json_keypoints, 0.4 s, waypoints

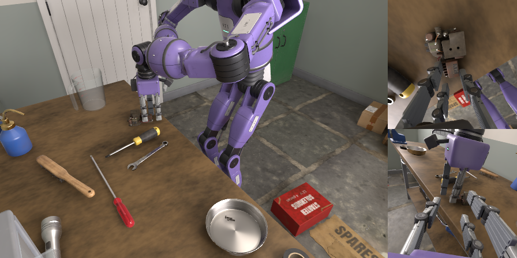R 396 -39 88, 62 71 -34, 75 -66 0, 50. L 479 52 29, 0 0 -100, -41 -91 0, 30. Camera 844 865 612, -46 -65 -60, -82 57 0
{"right": {"points": [321.2, -123.2, 128.5, 369.4, -15.5, 87.4, 422.1, -61.7, 87.7]}, "left": {"points": [479.5, 52.2, 149.4, 468.9, 29.3, 29.4, 489.4, 74.7, 29.3]}}

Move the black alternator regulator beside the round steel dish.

{"right": {"points": [321.4, -123.3, 128.3, 369.6, -15.4, 87.5, 422.3, -61.6, 87.9]}, "left": {"points": [480.5, 51.7, 158.4, 475.2, 42.9, 38.4, 483.4, 61.1, 38.4]}}
